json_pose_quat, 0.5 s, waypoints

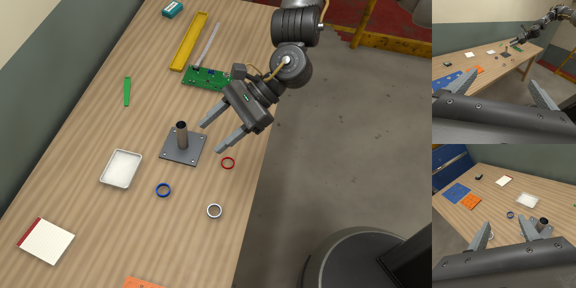R 461 -448 181, 81 -3 -58, -1 -100 3, 60. L 545 96 318, -5 -95 -32, -99 8 -9, 110. Camera 671 -71 792, -28 -48 -83, -88 48 1
{"right": {"position": [0.461, -0.448, 0.181], "rotation": [0.017, 0.889, 0.001, 0.458], "gripper": 0.060}, "left": {"position": [0.545, 0.096, 0.318], "rotation": [0.402, 0.532, -0.615, 0.421], "gripper": 0.110}}

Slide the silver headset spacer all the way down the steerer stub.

{"right": {"position": [0.492, -0.364, 0.050], "rotation": [-0.039, 0.891, 0.076, 0.446]}}
